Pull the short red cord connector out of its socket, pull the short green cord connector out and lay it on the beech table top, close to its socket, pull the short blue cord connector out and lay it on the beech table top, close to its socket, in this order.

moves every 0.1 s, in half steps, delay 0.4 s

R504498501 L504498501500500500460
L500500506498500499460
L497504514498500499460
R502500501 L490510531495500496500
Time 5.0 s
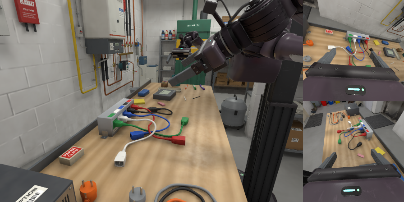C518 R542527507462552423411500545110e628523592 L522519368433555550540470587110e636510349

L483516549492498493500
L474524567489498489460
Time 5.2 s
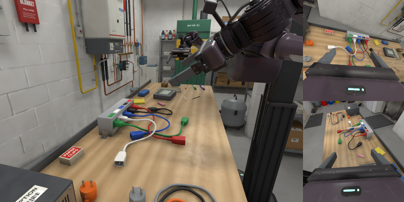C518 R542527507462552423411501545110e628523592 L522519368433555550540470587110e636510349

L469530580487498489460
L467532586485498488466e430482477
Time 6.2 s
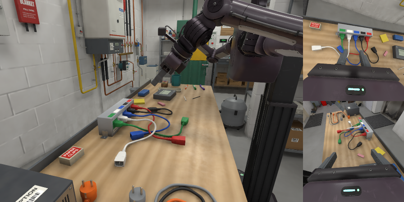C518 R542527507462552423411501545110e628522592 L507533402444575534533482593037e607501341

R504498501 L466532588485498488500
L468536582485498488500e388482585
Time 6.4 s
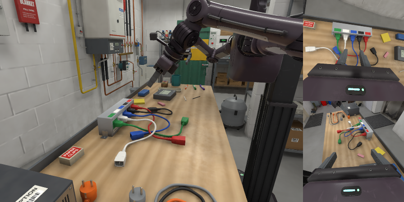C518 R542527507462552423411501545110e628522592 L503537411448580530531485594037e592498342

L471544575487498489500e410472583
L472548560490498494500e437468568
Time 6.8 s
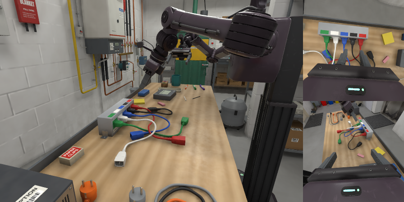C518 R542527507462552423411501545110e629522592 L494545433457588518528494596037e562495355

L485560518e478510530
L489556511500500500500e483520521
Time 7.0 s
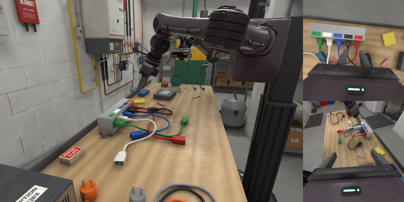C518 R542527507462552423411501545110e629522592 L490551441460591513527497596037e552492364

L492550505e488518515
L493546502e492516510
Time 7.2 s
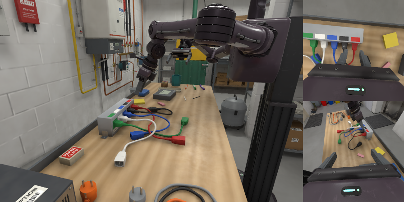C518 R542527508462552423411501545110e629522592 L487557445462592511526500596037e547489371

L496540500
L497530501
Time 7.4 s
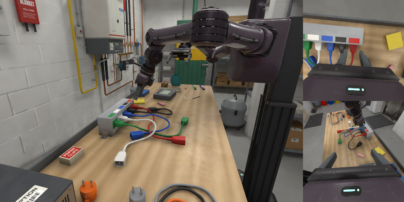C518 R542527507462552423411501545110e629523592 L485564447463592510526500596037e544490374

L497524501
L498516499e494516504
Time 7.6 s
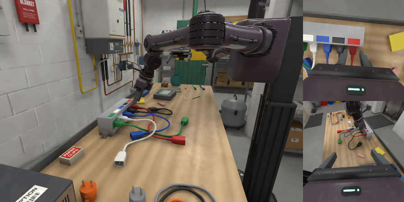C518 R542527507462552423411501545110e629522592 L484568447463592510526500597037e543492375

hold
hold
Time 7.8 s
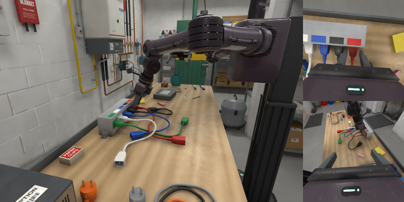C518 R542527507462552423411501545110e629523592 L484574448463592510526500596037e543494376

hold
hold
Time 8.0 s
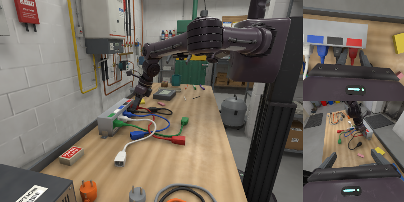C518 R542527507462552423411501545110e629523592 L483577448463592510526500596037e542495376

L502498501
L504496501
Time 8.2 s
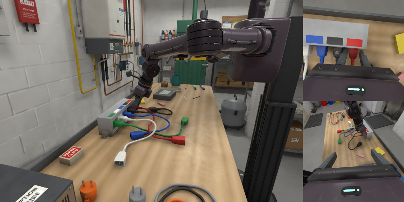C518 R542527507462552423411501545110e629522592 L483577448463592510526500596037e542496376

L504496500
hold
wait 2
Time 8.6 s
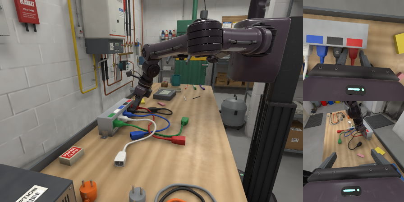C518 R542527507462552423411501545110e629522592 L483577448463592510526500596037e542496376

hold
L501498498500500500463
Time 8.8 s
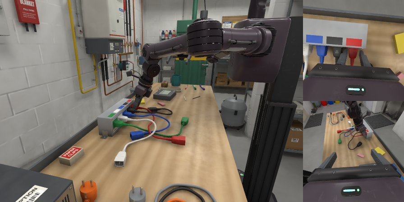C518 R542527507462552423411501545110e629522592 L483577448463592510526500596037e542496376

hold
hold
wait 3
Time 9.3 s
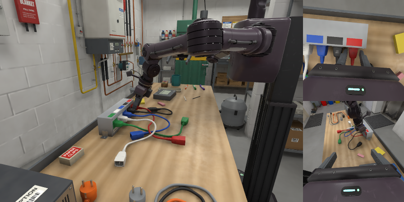C518 R542527507462552423411501545110e629522592 L483576448463592510526500596037e542496376

hold
L504500500
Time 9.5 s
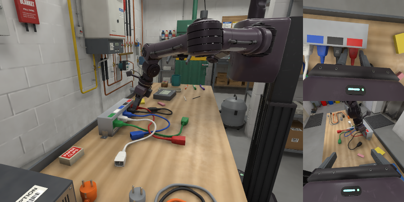C518 R542527507462552423411501545110e629522592 L483576448463592510526500596029e542496376

L509500499
L514500497
L521498495
L526498495
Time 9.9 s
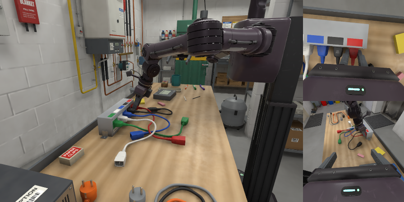C518 R542527507462552423411501545110e629522592 L483576447463592510526500596026e543496376

L533498493
L542498491
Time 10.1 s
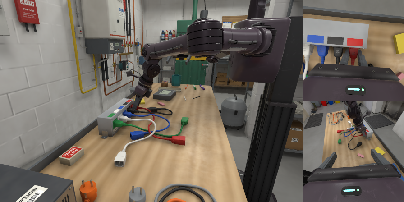C518 R542527507462552423411501545110e629522592 L483577447462592510526500597026e543496376

L545498489
L531498493
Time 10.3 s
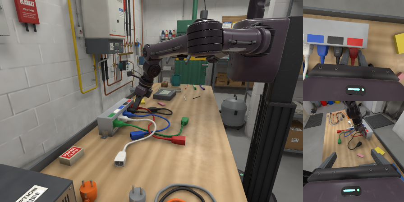C518 R542527508462552423411501545110e629522592 L483577447461592510526500597026e543496375

L519502495
L510502497
